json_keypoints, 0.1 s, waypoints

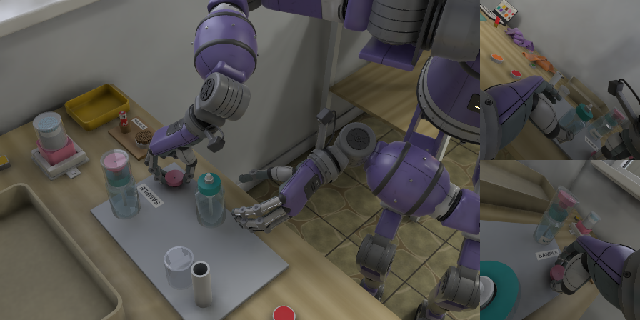R 390 -500 30, 0 0 -100, 33 -94 -1, 30, tips 15 23 124, 23 68 125, 6 69 125, -10 40 65. L 413 -335 80, 32 -90 -31, -94 -34 0, 69, tips 15 -5 124, 21 -88 126, 4 -89 125, -13 -89 121. Base. Camera 959 -62 769, -63 -32 -70, -45 89 0
{"right": {"points": [390.8, -500.1, 150.1, 382.0, -476.1, 30.3, 398.6, -523.3, 30.0], "thumb": [15.2, 23.2, 124.1], "index": [23.4, 67.8, 125.3], "middle": [6.4, 68.8, 124.7], "ring": [-10.0, 40.3, 64.6]}, "left": {"points": [375.1, -227.6, 117.5, 371.5, -350.0, 80.5, 454.9, -320.3, 80.1], "thumb": [14.9, -5.1, 124.4], "index": [20.7, -88.4, 125.6], "middle": [3.6, -88.7, 125.2], "ring": [-13.1, -88.9, 121.5]}, "base": [0.0, 0.0, 0.000]}

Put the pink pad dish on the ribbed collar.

{"right": {"points": [391.5, -497.6, 170.1, 385.7, -480.7, 50.2, 396.7, -513.2, 50.1], "thumb": [17.3, 51.3, 115.5], "index": [21.4, 51.7, 121.3], "middle": [5.5, 55.3, 120.2], "ring": [-10.0, 40.3, 60.4]}, "left": {"points": [374.3, -228.1, 118.1, 371.4, -350.2, 80.0, 454.8, -320.2, 80.5], "thumb": [14.7, -5.7, 124.5], "index": [20.6, -89.3, 125.5], "middle": [3.6, -88.8, 125.1], "ring": [-13.0, -89.1, 121.5]}, "base": [0.5, -0.4, 0.000]}
